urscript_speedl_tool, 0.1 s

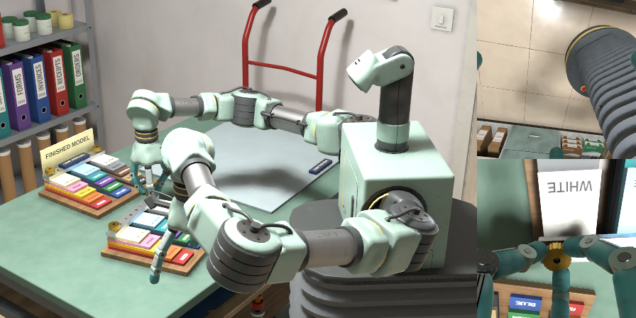R -244 917 1744, 0 100 0, -83 0 -56, 21, tips 0 -19 145, 18 5 145, -13 13 145. L -96 791 1201, 0 100 0, -3 0 100, 142, tips 0 82 147, 71 -41 147, -71 -41 147. Base. Camera 1840, -1 43 90, 100 1 0

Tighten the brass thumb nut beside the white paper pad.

speedl(in_tool([0.000, 0.000, 0.000, 0.02, 0.01, 0.32]), a=5) # right
rq_move(243) # right
set_thumb([0.000, 0.000, 0.000]) # right
set_index([0.000, 0.000, 0.000]) # right
set_middle([0.000, 0.000, 0.000]) # right
speedl(in_tool([0.000, 0.000, 0.000, 0.00, 0.00, 0.00]), a=5) # left
rq_move(0) # left
set_thumb([0.000, 0.000, 0.000]) # left
set_index([0.000, 0.000, 0.000]) # left
set_middle([0.000, 0.000, 0.000]) # left
set_base([0.000, 0.000, 0.00])
